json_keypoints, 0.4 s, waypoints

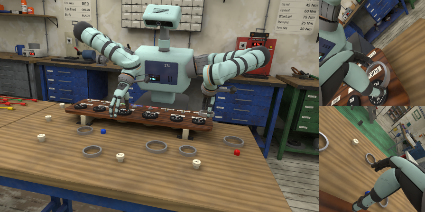R 533 -80 101, -1 -1 -100, 98 -22 -1, 81, tips 12 -11 103, 20 89 104, 5 90 105. L 416 262 102, 0 1 -100, 99 16 0, 57, tips 13 -5 104, 20 -76 105, 5 -75 105. Base. Camera 1295 215 390, -94 -17 -30, -20 98 6
{"right": {"points": [534.3, -78.6, 220.6, 484.2, -68.9, 100.9, 582.4, -90.7, 100.3], "thumb": [12.5, -10.7, 102.9], "index": [20.4, 88.9, 104.4], "middle": [5.0, 90.0, 105.4]}, "left": {"points": [416.8, 261.0, 221.5, 454.5, 267.9, 101.4, 378.0, 255.6, 101.7], "thumb": [12.5, -5.5, 104.4], "index": [20.1, -75.6, 105.2], "middle": [4.8, -75.4, 105.2]}, "base": [0.0, 0.0, 0.000]}

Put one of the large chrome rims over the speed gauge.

{"right": {"points": [579.9, 29.8, 201.5, 532.8, 11.8, 81.5, 626.7, 47.9, 81.4], "thumb": [12.6, -10.4, 103.1], "index": [20.2, 88.5, 104.5], "middle": [5.0, 90.2, 105.4]}, "left": {"points": [433.3, 233.9, 216.5, 464.5, 238.8, 96.6, 402.4, 228.7, 96.5], "thumb": [13.6, -25.7, 102.2], "index": [19.2, -64.5, 105.2], "middle": [5.2, -65.4, 104.1]}}
